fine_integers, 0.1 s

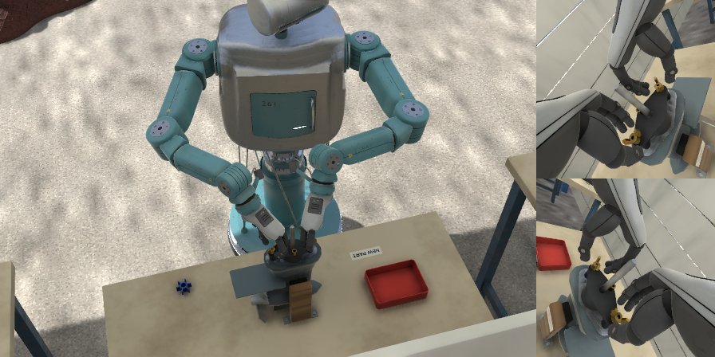R 642 -52 325, 0 0 -100, 71 70 0, 31, tips 15 24 125, 24 70 126, 6 70 125. L 621 48 325, 0 0 -100, -96 27 0, 31, tips 15 -23 124, 24 -68 126, 7 -70 125. Base. Camera 1617 -44 1711, -66 -1 -75, 3 100 -4
64219,-5192,32485,-12076,-28967,-34,3113,1528,2372,12458,2392,6984,12554,641,6987,12523,62068,4788,32478,18944,-25021,-27,3149,1547,-2258,12419,2392,-6836,12572,657,-6978,12522,0,0,0

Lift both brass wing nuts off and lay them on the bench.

64261,-5209,31711,-12086,-28963,-39,2274,1528,2817,12457,2391,6387,12553,641,6490,12522,62062,4775,31772,18944,-25027,-7,2401,1548,-2602,12419,2392,-6240,12571,657,-6481,12521,-3,-10,0
